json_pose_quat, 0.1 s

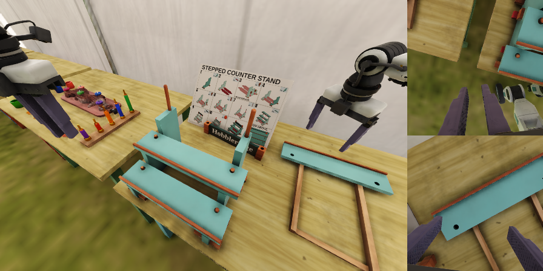R 551 -411 173, 7 -13 -99, -89 -47 0, 114. L 412 370 283, 0 1 -100, -4 -100 -1, 23. Base. Head 3 43. Camera 153 4 533, 72 4 -69, 5 -100 0
{"right": {"position": [0.551, -0.411, 0.173], "rotation": [0.039, 0.854, -0.516, 0.064], "gripper": 0.114}, "left": {"position": [0.412, 0.370, 0.283], "rotation": [0.005, -1.000, 0.019, 0.001], "gripper": 0.023}, "base": [0.000, 0.000, 0.000], "head": [0.049, 0.759]}

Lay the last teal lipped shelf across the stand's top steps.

{"right": {"position": [0.548, -0.433, 0.161], "rotation": [0.046, 0.808, -0.584, 0.065]}, "left": {"position": [0.412, 0.369, 0.283]}, "head": [0.050, 0.759]}
